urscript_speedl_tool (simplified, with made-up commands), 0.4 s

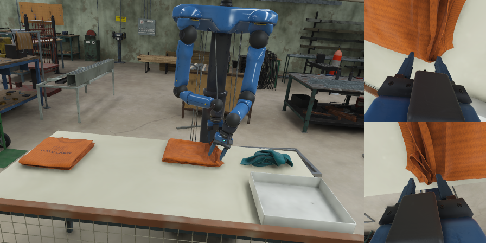R 242 672 1531, 3 100 -4, -100 3 7, 56. L 225 671 1321, -31 95 2, 95 31 -7, 56. Base. Camera 736, 2 35 94, 100 -6 0

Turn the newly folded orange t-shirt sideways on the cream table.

right: speedl(in_tool([0.002, 0.034, -0.052, 0.23, 0.07, 0.00]), a=5)
right: rq_move(103)
left: speedl(in_tool([-0.001, -0.045, -0.037, 0.00, 0.00, 0.00]), a=5)
left: rq_move(103)
set_base([0.000, 0.000, 0.000])
